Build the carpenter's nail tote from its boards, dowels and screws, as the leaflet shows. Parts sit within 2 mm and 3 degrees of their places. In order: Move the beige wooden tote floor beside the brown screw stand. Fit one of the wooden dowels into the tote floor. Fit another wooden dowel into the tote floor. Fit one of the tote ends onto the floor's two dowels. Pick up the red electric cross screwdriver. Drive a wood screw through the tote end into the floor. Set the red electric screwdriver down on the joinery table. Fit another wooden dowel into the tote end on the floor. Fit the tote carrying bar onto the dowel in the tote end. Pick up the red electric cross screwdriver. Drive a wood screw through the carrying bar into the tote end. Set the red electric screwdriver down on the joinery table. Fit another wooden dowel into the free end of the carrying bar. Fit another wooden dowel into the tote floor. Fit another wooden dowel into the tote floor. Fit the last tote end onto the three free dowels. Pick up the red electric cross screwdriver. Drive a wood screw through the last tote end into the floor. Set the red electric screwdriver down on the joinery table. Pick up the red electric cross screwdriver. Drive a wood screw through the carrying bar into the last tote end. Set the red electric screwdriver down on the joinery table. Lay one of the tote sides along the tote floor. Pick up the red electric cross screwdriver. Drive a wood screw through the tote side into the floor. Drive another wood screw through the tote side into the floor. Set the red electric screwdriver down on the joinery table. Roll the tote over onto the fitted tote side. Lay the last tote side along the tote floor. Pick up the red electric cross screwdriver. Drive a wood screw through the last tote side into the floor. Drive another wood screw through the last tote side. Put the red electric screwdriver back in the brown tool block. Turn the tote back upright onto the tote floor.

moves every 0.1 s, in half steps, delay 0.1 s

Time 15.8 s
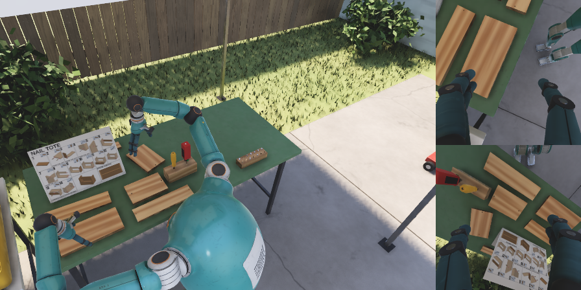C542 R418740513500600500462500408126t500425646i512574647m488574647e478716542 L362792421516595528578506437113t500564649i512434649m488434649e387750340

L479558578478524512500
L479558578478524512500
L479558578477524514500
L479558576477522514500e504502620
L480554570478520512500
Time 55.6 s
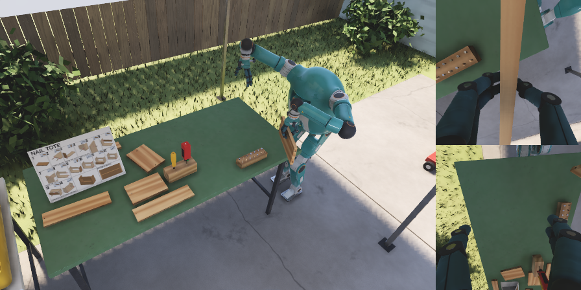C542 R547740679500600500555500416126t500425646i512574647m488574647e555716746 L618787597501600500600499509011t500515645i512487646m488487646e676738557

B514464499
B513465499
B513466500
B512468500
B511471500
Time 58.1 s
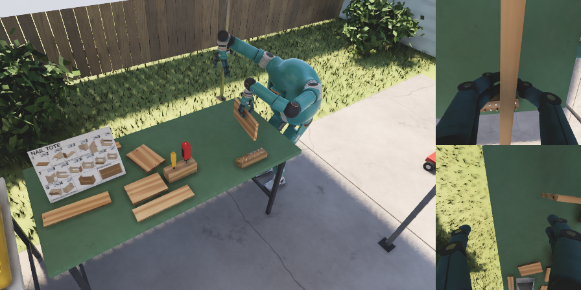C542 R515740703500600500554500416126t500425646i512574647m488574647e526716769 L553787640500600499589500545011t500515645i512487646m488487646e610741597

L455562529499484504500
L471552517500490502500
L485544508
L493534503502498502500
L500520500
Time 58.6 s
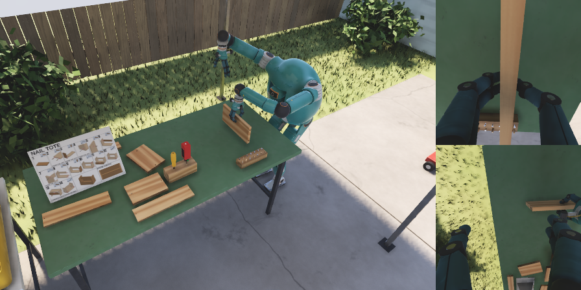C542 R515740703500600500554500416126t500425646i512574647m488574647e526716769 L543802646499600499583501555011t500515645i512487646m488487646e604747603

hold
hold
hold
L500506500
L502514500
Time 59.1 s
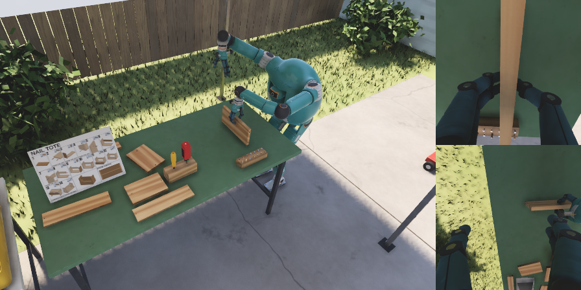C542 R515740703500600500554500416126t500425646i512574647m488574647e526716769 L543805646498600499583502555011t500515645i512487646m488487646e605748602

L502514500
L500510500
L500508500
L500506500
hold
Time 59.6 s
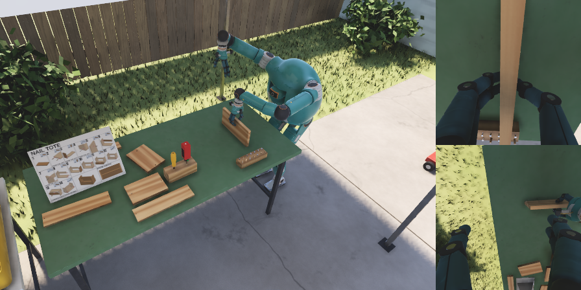C542 R515740703500600500554500416126t500425646i512574647m488574647e526716769 L544808646498600499583502555011t500515645i512487646m488487646e605750602

Lt500465479
L500502500
hold
L500504500t500473486i500525487m500525487
Lt500490497i500509497m500509497
Lt500501500i500499500m500499500
Lt500502500i500498500m500498500
Lt500503500i500497500m500497500
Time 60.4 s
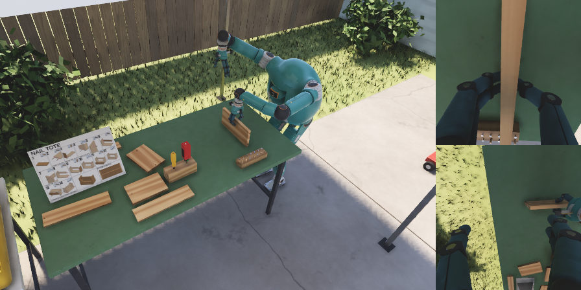C542 R515740703500600500554500416126t500425646i512574647m488574647e526716769 L544808646498600499583502555016t500517646i512485647m488485646e605750602

Lt500503500i500496500m500496500
Lt500512500i500487500m500487500
Lt500515500i500484500m500484500
hold
hold
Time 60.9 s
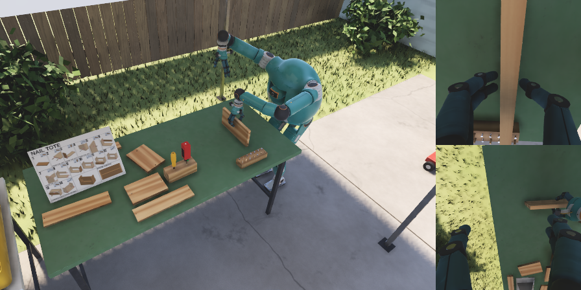C542 R515740703500600500554500416126t500425646i512574647m488574647e526716769 L544809646498600499583502555044t500532646i512470647m488470647e605751602

hold
hold
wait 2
L500478500t500508500i500492500m500492500
L500456500t500517500i500483500m500483500
L503440496t500516500i500484500m500484500
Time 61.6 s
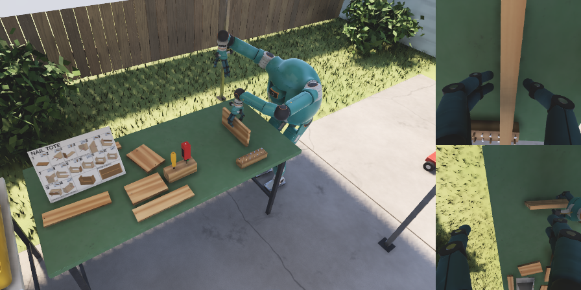C542 R515740703500600500554500416126t500425646i512574647m488574647e526716769 L544805646498600499583502555057t500538646i512464647m488464647e605748602

L506436489500498500500m500489500e507460493
L516436468502490502500
L528440446502480502500t500502500i500498500
L537446427501474504500
L542450418501470504500
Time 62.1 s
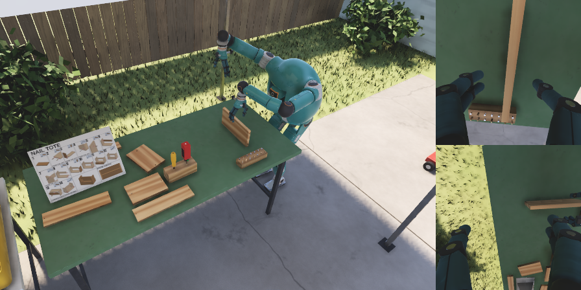C542 R515740703500600500554500416126t500425646i512574647m488574647e526716769 L548789638496600500577503563084t500551646i512450647m488450647e613739595

L545454414501468504500
L545452414501468504500
L543452414501470504500e573472464
L543456416501470504500
L538466421501472504500
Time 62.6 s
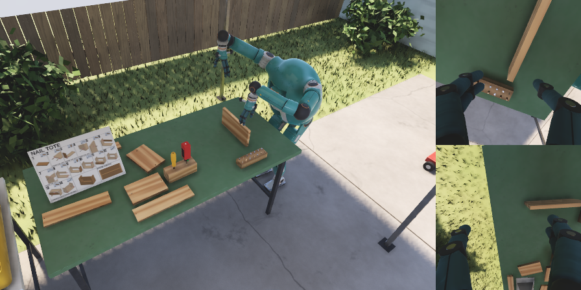C542 R515740703500600500554500416126t500425646i512574647m488574647e526716769 L560776614491600499556505583084t500551646i512450647m488450647e633733584

L532480430501472504500
L527494440501470504500
L523500447501466504500
L521506451501464504500
L520512453501462506500
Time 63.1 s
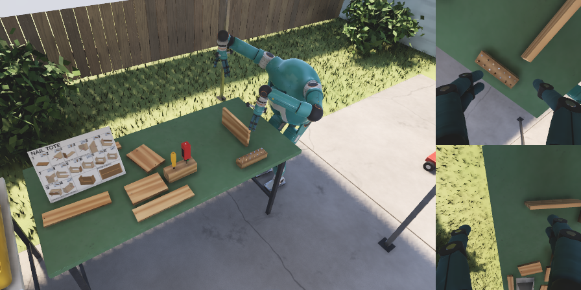C542 R515740703500600500554500416126t500425646i512574647m488574647e526716769 L568772597487599498529506596084t500551646i512450647m488450647e646733580

L518518454501464506500
L515522460501464506500
L512532466501464506500
L507540471503466507500
L502556478503466505500e515512496
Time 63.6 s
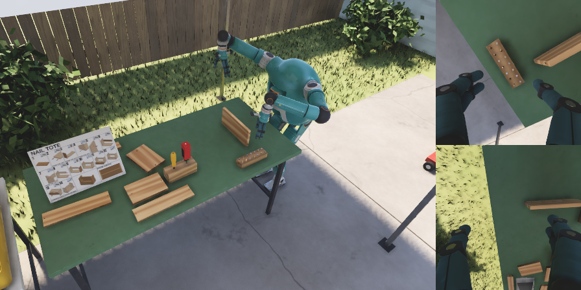C542 R515740703500600500554500416126t500425646i512574647m488574647e526716769 L572779586483598494495505600084t500551646i512450647m488450647e655735578

L496570485501464504500e507516497
L491582494501464506500
L488588500501464506500
L487588502501464506500
L487584502501466506500
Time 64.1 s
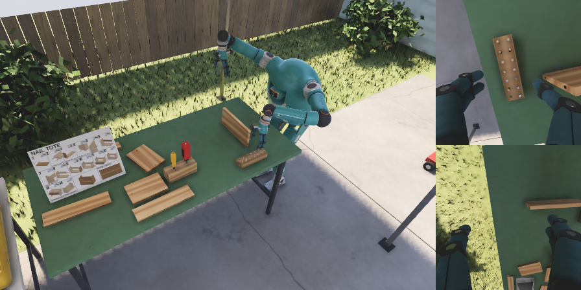C542 R515740703500600500554500416126t500425646i512574647m488574647e526716769 L571799584481598489462502592084t500551646i512450647m488450647e655743577

L491570503501472506500
L494548501501478504500
L496524501
L498508500
hold
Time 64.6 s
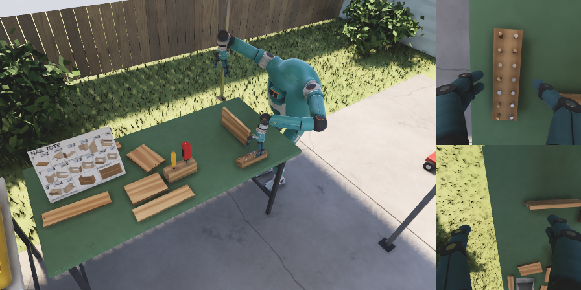C542 R515740703500600500554500416126t500425646i512574647m488574647e526716769 L569813584480597486445500583084t500551646i512450647m488450647e653748577

L502500500500500500500
L500500500
L500502500
L502512498
L505526495498500502500
L505536495e502508500
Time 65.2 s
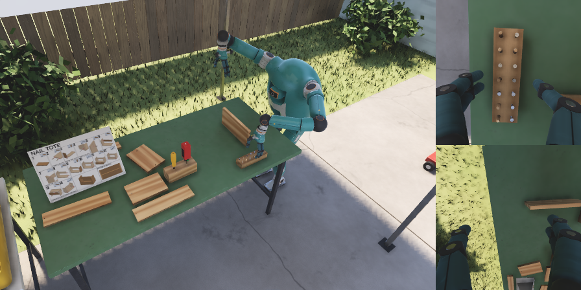C542 R515740703500600500554500416126t500425646i512574647m488574647e526716769 L569816583479597486445500583084t500551646i512450647m488450647e654749577

L505538497
L502536498500498500500
L502538498
L498532500
L498526500
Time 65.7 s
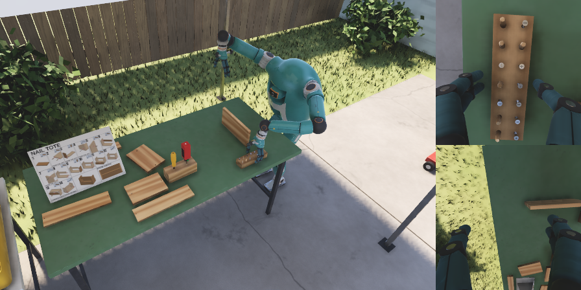C542 R515740703500600500554500416126t500425646i512574647m488574647e526716769 L570825583479597485444501583084t500551646i512450647m488450647e653753577

L500516500
hold
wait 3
Lt500495500i500504500m500504500
Lt500487500i500511500m500512500
Li500511500
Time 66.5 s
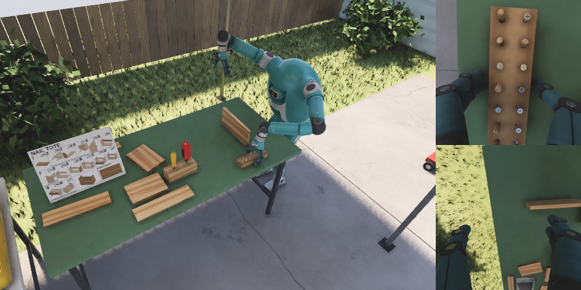C542 R515740703500600500554500416126t500425646i512574647m488574647e526716769 L570828583479597485444501583080t500549646i512452647m488452647e653754577

Li500512500m500512500
Lt500496500i500512500m500512500
Lt500501500i500507500m500507500
Lt500494499i500502499m500502499
L500500500t500484497i500507498m500508498
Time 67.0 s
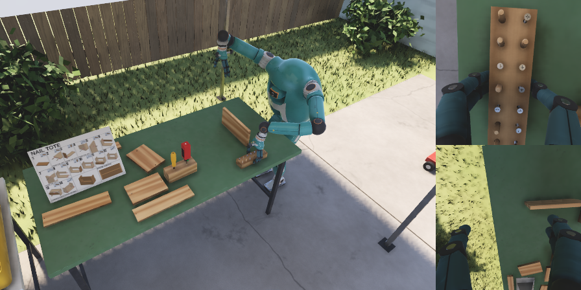C542 R515740703500600500554500416126t500425646i512574647m488574647e526716769 L570827583479597485444501583058t500541646i512466647m488466647e653754577

Lt500474494i500514497m500515497
Lt500476494i500515496m500516496
Lt500474493i500520495m500520495
Li500520496
hold
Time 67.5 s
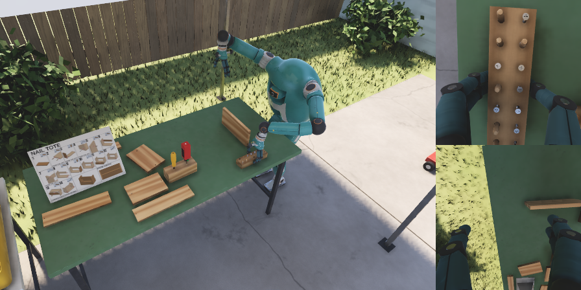C542 R515740703500600500554500416126t500425646i512574647m488574647e526716769 L570828583479597485444501583054t500537645i512466646m488466646e653754577

hold
hold
hold
L500498500
hold
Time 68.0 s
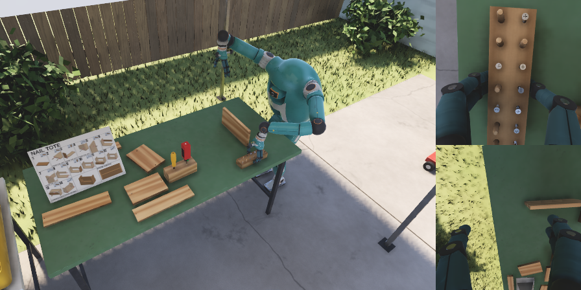C542 R515740703500600500554500416126t500425646i512574647m488574647e526716769 L570828583479597485444501583054t500537645i512466646m488466646e653754577

hold
L500480500
L498460500
L496446501
L493444503500502500500
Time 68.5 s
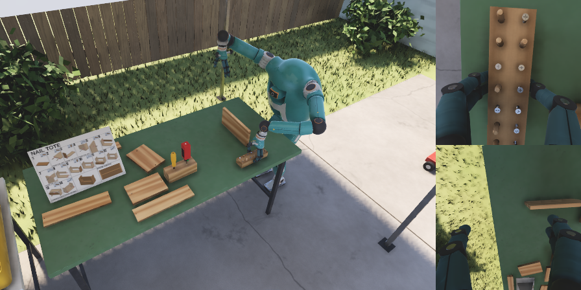C542 R515740703500600500554500416126t500425646i512574647m488574647e526716769 L569822583479597485444501583054t500537645i512466646m488466646e654751577

L477448506500512500500
L454456508500524500500
L435466513500532500500e448492509
L426470516500536500500e437494514
L422470515500536500500e434498519
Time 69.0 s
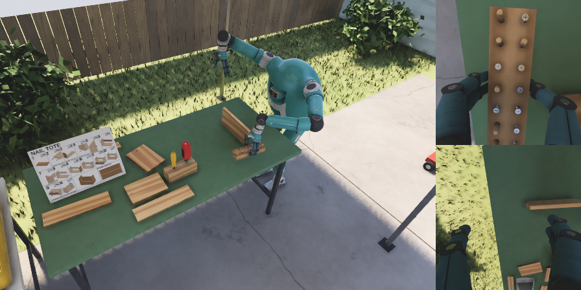C542 R515740703500600500554500416126t500425646i512574647m488574647e526716769 L558811585477597490461501592054t500537645i512466646m488466646e643749579

L422470515500536500500e433500523
L426476520500536502500e435500525
L433484525500536502500
L441484526498536502500
L451492528498536500500
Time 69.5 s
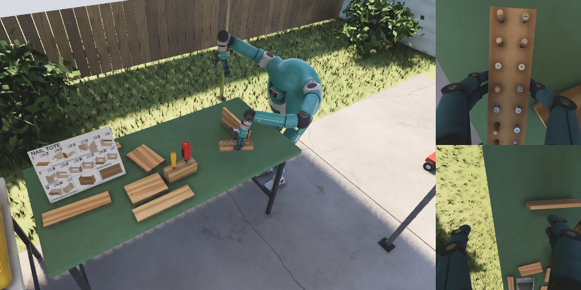C542 R515740703500600500554500416126t500425646i512574647m488574647e526716769 L538805590474597498494500600054t500537645i512466646m488466646e626749586

L454496533500538500500
L457500535500538500500
L461502538500538502500
L465504539500536502500
L469510541500536500500
